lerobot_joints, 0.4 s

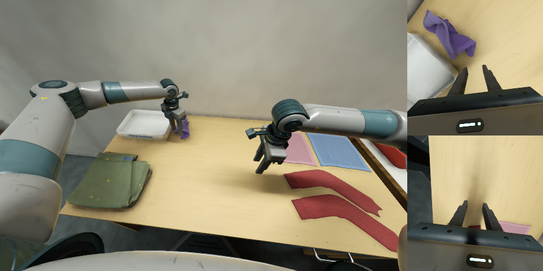R joints 83 46 -86 136 -95 92 -1, 432 -190 978, 0 1 -100, 100 -1 0, 45. L joints 87 35 -100 90 88 -78 23, 656 204 910, 0 0 -100, -55 -84 0, 45. Torso joints 748. Base. Head 5 48. Camera 135 6 1471, 66 6 -75, 9 -100 0
{"right_j1.pos": 82.8, "right_j2.pos": 46.4, "right_j3.pos": -85.9, "right_j4.pos": 135.6, "right_j5.pos": -94.7, "right_j6.pos": 92.2, "right_j7.pos": -0.7, "right_grip.pos": 35, "left_j1.pos": 87.2, "left_j2.pos": 34.9, "left_j3.pos": -99.8, "left_j4.pos": 90.2, "left_j5.pos": 87.5, "left_j6.pos": -78.4, "left_j7.pos": 22.6, "left_grip.pos": 35, "t1.pos": 747.8, "forward.pos": 0.0, "left.pos": 0.0, "turn_left.pos": 0.0, "pan.pos": 5.1, "tilt.pos": 48.0}

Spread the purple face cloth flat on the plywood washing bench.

{"right_j1.pos": 82.8, "right_j2.pos": 46.9, "right_j3.pos": -85.9, "right_j4.pos": 135.8, "right_j5.pos": -94.6, "right_j6.pos": 92.4, "right_j7.pos": -1.0, "right_grip.pos": 35, "left_j1.pos": 87.0, "left_j2.pos": 34.6, "left_j3.pos": -99.7, "left_j4.pos": 89.1, "left_j5.pos": 87.6, "left_j6.pos": -78.5, "left_j7.pos": 23.3, "left_grip.pos": 35, "t1.pos": 747.9, "forward.pos": 0.0, "left.pos": 0.0, "turn_left.pos": 0.0, "pan.pos": 5.1, "tilt.pos": 48.0}
